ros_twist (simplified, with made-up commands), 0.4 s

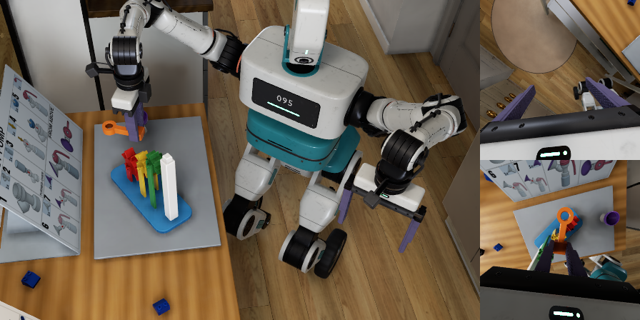R 470 -256 255, -1 0 -100, -95 -30 1, 29. L 473 371 305, 0 0 -100, 0 -100 0, 128. Base. Camera 1254 446 1352, -58 -30 -76, -50 86 4

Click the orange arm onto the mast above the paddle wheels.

right_twist: {linear: {x: 0.061, y: 0.196, z: 0.091}, angular: {x: 0.00, y: 0.00, z: -1.19}}
right_gripper: {position: 0.000}
left_twist: {linear: {x: 0.000, y: 0.000, z: 0.000}, angular: {x: 0.00, y: 0.00, z: 0.00}}
left_gripper: {position: 0.128}
cmd_vel: {linear: {x: 0.000, y: 0.000}, angular: {z: 0.000}}
